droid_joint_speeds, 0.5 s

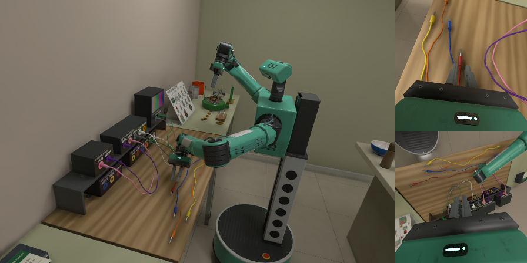R joints 124 14 -72 98 -62 88 -84, 410 92 453, 15 34 -93, 0 94 35, 5. L joints 98 62 -117 118 -120 110 148, 482 465 46, -1 71 -71, 100 2 0, 19. Torso joints 598. Base. Camera 165 1436 785, 20 -89 -42, -96 -26 8

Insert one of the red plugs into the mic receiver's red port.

[0.00, 0.00, 0.00, 0.00, 0.00, 0.00, 0.00, 0.93, -0.07, 0.05, -0.01, -0.12, -0.03, -0.07, 0.01, 0.83, 0.000, 0.000, 0.000, 0.000]
